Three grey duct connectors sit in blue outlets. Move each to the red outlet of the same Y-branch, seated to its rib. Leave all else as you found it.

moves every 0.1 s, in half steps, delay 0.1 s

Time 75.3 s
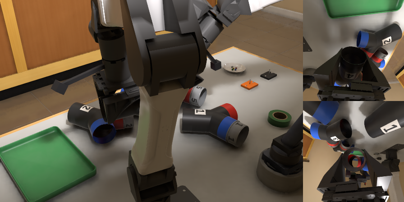C532 R515609437440576475564527428058 L475611408508599509462495592061

R490484507510492506500 L495496537507544501500
R490488507507494505500 L497496533506536499500
L500496521504522500500
R495494503503498501500 L499496512
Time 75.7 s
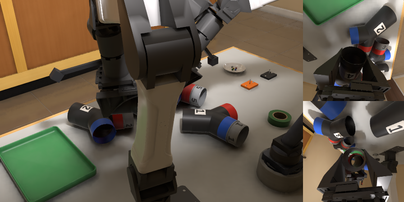C532 R513607439439576476567532433058 L474611414510599509490492599061

L501496506502502499500
hold
hold
R494498497504498498500
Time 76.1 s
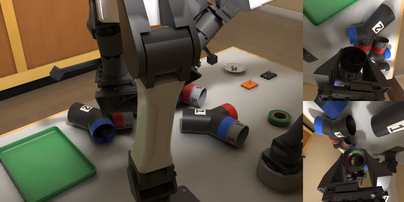C532 R513607438440576476567532433058 L474611415510599509491492599061

R490498490504498495500
R487500489503498496500
R490500490
R491500491
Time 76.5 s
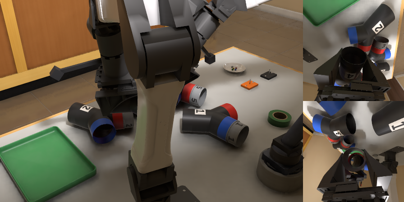C532 R511607437442578476569532434058 L474611415510599509491492599061

R491496491
R493492490
R493486492499500503500
R494482494497500504500
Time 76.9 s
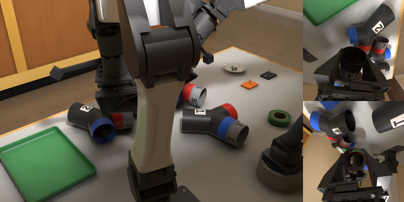C532 R510606435441577476569532435058 L474611415510599509491492599061

R495480496496500505500 L501498506
R493476492493498508500 L502498508504502498500
R491472487490496515500 L504498507
R487474484487496518500 L505498509504502498500
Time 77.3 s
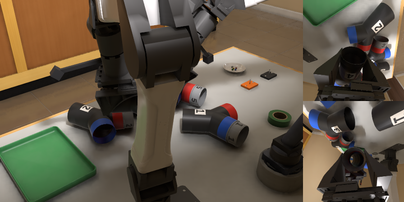C532 R510605435441576474568531434058 L474610415511599510491491599061

R481476481488496520500 L503498510504500498500
R478482480491494516500 L501496511
R479488486492494515500 L501498511504500500500
R479490482 L502496512506500499500
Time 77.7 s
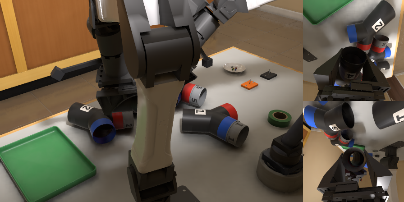C532 R509606434437571470567531433058 L475610415512599510492491599061

R478492480 L503496514507500496500
L507496517
R482490483
L509496516
hold
R481488481 L509496518
R474486469495492512500 L516494525511502492500
R465480455492490515500 L523492535517502489500
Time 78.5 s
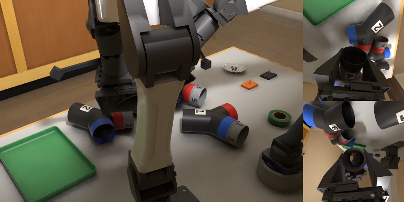C532 R508606433436571469567531433058 L474610415512599510491491599061

R457472441490484519500 L532490546523502483500
R450462429488480525500 L543486559529504478500
R448452421486476528500 L548482567532506476500
R444446412485474531500 L554480575537506471500
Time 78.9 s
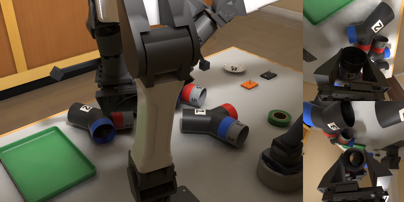C532 R507606432436570469567531433058 L475610416513599511491490599061

R443446410484474534500 L557478576
R443446410483474532500
R443448410478474526500
R443448410472476520500
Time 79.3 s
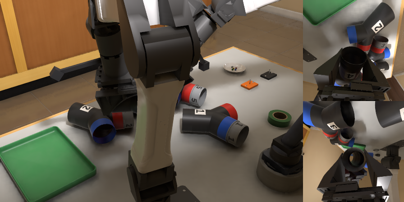C532 R507606431437571468567529432058 L475611416513599511490490599061

R441450411466476516500
R442452413459478513500
R442454418457478512500 L557478581539508472500
R443454419458480511500 L558478582
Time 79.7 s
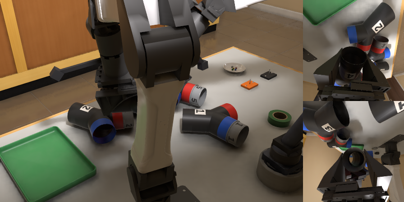C532 R506606430445573460569513429058 L475611415513599511490490599061

R442456422459482513500
R442458422463482515500 L556478583539510472500
R440460423474480528500
R439460424488480541500
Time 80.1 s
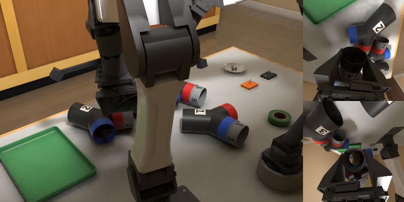C532 R506605429450574454569501427058 L475611415513599510489491599061

R436458423498478551500
R435452421503476555500
R436444419499474553500
hold
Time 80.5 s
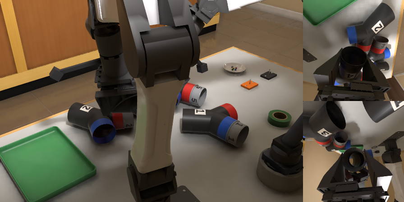C532 R506609429445574460568511427058 L474611416513599511491491599061

hold
hold
R446434429488478536500 L549472567532506476500
R456442444490484528500 L539470552526504481500
R469456460492490518500 L528476535518504488500
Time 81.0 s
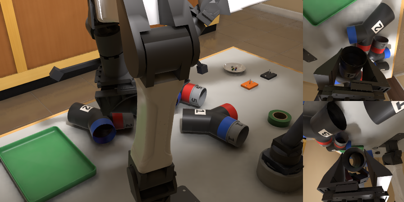C532 R506609430445574461567512427058 L474610415512599510491491599061

R485474476495494512500 L518486520510502493500
R497486490497498504500 L507490505504502498500
R505498502501502497500 L499494494499500503500
R513504507502504495500 L495496487496500505500
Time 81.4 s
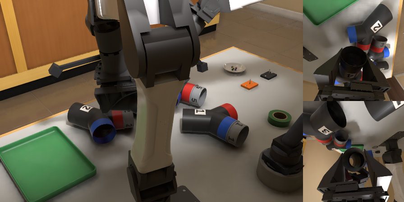C532 R506608430445574462567512427058 L474609415511599510491491599061

R515504508503504494500 L495496487
R508500498501500497500 L503496496498502501500
R499496494498500501500 L508498507504502498500
R499494494498500501500 L507498505
hold
hold
R497494495498500501517
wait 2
